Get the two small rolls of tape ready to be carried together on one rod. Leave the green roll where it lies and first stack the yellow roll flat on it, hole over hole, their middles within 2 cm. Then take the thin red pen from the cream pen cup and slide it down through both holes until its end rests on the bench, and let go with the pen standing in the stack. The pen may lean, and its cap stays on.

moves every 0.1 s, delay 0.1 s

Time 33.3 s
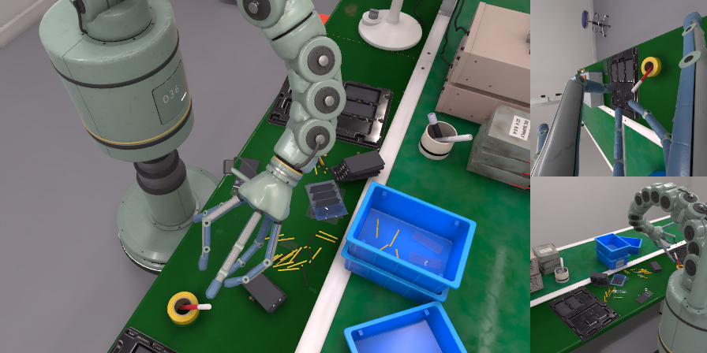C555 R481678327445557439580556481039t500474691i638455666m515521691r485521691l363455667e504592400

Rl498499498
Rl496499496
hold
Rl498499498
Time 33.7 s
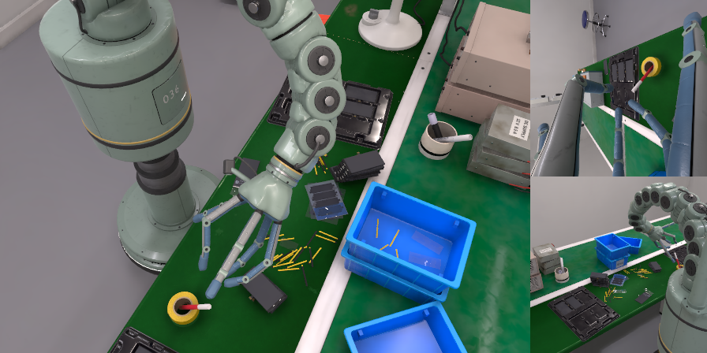C555 R481678327445557439580556481039t500474691i638455666m515521691r485521691l363456667e504592400

Rl497499497
Rl498499497
Rl499500499
Rl497499497
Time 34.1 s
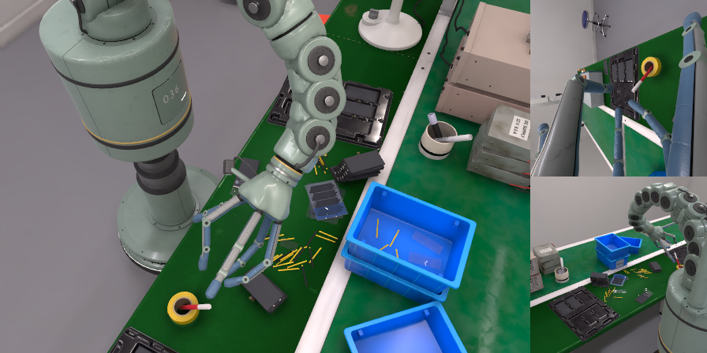C555 R481678327445557439580556481039t500474691i638455666m515521691r485521691l365456668e504592400

hold
hold
hold
hold
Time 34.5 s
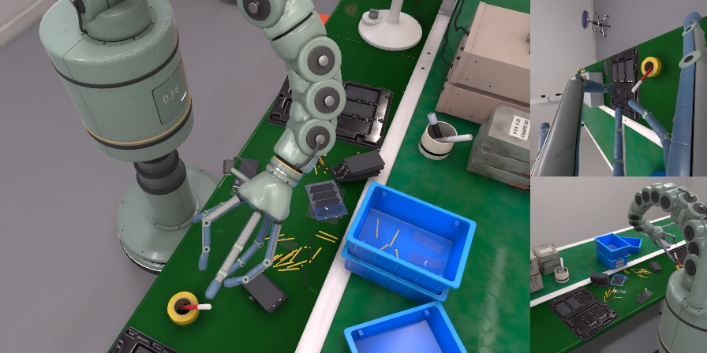C555 R481678327445557439580556481039t500474691i638455666m515521691r485521691l364456668e504592400

done
